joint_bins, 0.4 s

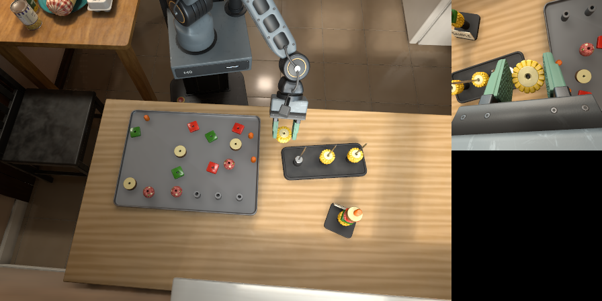R joints -36 22 106 -63 37 -84, 545 227 1053, 69 -16 -71, -22 -97 0, 43. Torso joints 522. Camera 882 50 1865, -35 1 -94, 12 99 -4

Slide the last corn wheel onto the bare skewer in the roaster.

120 157 91 136 119 104 95 128
